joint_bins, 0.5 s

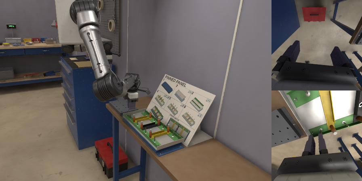R joints 8 41 -55 115 30 -85 57, 288 -201 108, 0 0 -100, 1 -100 0, 14. L joints -27 45 7 126 43 -94 20, 264 410 211, 0 0 -100, 0 -100 0, 94. Torso joints 632. Base. Camera -41 -1246 625, 30 89 -35, 95 -31 3

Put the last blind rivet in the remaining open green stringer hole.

136 106 123 154 123 85 148 162 128 128 128 128 128 128 128 255 128 128 128 128
